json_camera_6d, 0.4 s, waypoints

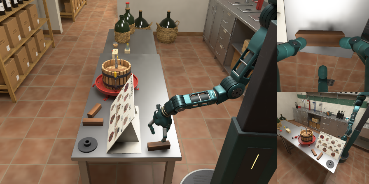R 122 228 1224, -2 82 58, 94 21 -26, 66, tips 0 -41 152, 36 21 153, -36 21 153. Base. Camera 982, 2 -82 -57
{"arm": {"position": [0.122, 0.228, 1.224], "rotation": [0.332, -0.538, 0.775, 0.943, 0.207, -0.260], "gripper": 0.066, "thumb": [0.000, -0.041, 0.152], "index": [0.036, 0.021, 0.153], "middle": [-0.036, 0.021, 0.153]}, "base": [0.000, 0.000, 0.000]}

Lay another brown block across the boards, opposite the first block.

{"arm": {"position": [0.122, 0.226, 1.228], "rotation": [0.332, -0.533, 0.778, 0.943, 0.205, -0.262], "gripper": 0.066, "thumb": [0.000, -0.041, 0.152], "index": [0.036, 0.021, 0.152], "middle": [-0.036, 0.021, 0.153]}, "base": [-0.002, 0.000, 0.001]}
